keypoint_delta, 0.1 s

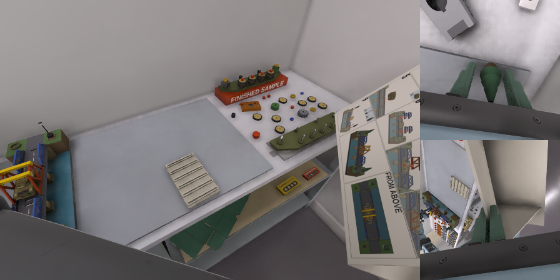R 461 147 229, -48 86 18, 81 51 -29, 3. L -718 519 340, 1 100 1, -49 0 87, 46. Base. Head 15 46. Camera 1403, 0 72 69, 100 0 0

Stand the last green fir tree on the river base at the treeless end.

R500500500496497501503502499 L500500500503500495497500505 B500500500
